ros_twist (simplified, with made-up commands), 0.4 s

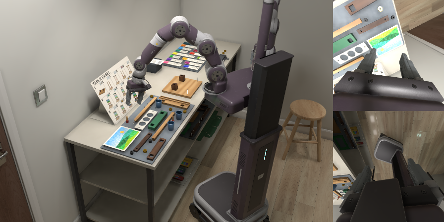R 227 -364 1066, -11 12 -99, -81 -58 2, 94. L 281 567 1078, 2 23 -97, 7 97 23, 60. Base. Camera -1145 1369 2112, 68 -48 -56, -58 -81 0

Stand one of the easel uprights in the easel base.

right_twist: {linear: {x: 0.000, y: 0.000, z: 0.000}, angular: {x: 0.00, y: 0.00, z: 0.00}}
right_gripper: {position: 0.094}
left_twist: {linear: {x: 0.075, y: 0.063, z: -0.022}, angular: {x: 0.23, y: -0.10, z: -0.14}}
left_gripper: {position: 0.060}
cmd_vel: {linear: {x: 0.000, y: 0.000}, angular: {z: 0.000}}
